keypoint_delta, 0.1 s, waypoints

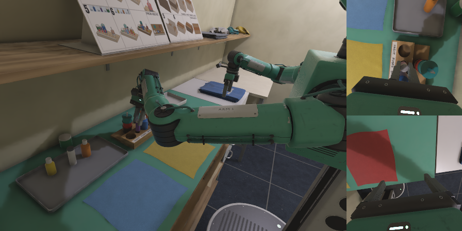R 370 384 1068, 0 100 0, 50 0 87, 110. L -120 456 747, -19 94 -28, -82 0 57, 20. Base. Camera 546, 5 48 88, 99 -10 0

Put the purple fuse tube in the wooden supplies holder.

R500500500500500500500500500 L501507500501499496494499501 B500500500
